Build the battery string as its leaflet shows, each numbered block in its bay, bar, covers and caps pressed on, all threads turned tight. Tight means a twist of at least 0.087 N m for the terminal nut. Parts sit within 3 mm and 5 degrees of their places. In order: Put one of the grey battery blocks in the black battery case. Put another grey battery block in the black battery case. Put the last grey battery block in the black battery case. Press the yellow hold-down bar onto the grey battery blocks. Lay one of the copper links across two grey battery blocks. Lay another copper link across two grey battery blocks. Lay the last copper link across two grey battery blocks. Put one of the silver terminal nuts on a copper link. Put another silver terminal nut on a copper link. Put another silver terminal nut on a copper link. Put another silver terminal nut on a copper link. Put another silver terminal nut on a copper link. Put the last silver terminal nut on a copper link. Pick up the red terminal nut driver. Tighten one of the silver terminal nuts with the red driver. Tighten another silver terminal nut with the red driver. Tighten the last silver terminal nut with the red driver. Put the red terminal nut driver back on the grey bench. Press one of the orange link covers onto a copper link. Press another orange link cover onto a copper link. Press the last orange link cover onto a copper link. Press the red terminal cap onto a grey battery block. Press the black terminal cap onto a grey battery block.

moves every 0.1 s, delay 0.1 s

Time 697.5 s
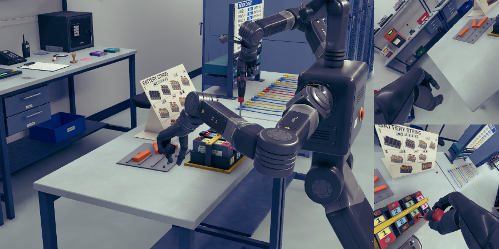C518 R555617743496599483510517598026t517529626i523571629m502569629r490541566l478539560e619555769 L491644609500600500581500441006t516468624i516438626m506457574r490460566l478461559e552606529

R500501500499543499500e481493488
R500501501500533499500
R500501501500527500500
R501501500499525500500e494485485
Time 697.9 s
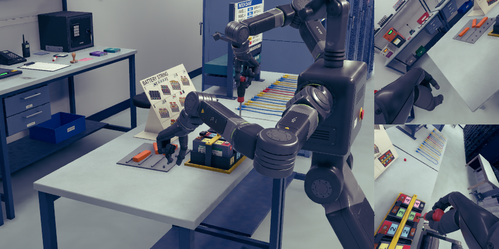C518 R554617743487599489566517573026t517529626i523571629m502569629r490541566l478539560e611551763 L491644609500600500581500441006t516468624i516438626m506457574r490460566l478461559e552606529

R501501500499518500500e498480481
R500500500499508500500
hold
hold
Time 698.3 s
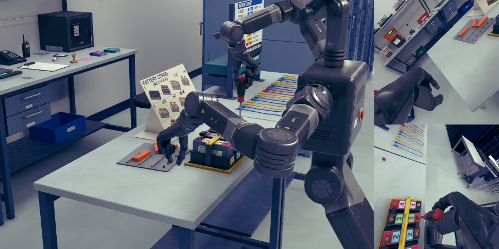C518 R554617743485599492582517555026t517529626i523571629m502569629r490541566l478539560e610546758 L491644609500600500581500441006t516468624i516438626m506457574r490460566l478461559e552606529

Rt498500499i499494499m501493498
R500501501t499500500i500497500m500497500
Rt500501500i500501500m500501500
R500500501500499500500t501502500i500503500m500503500
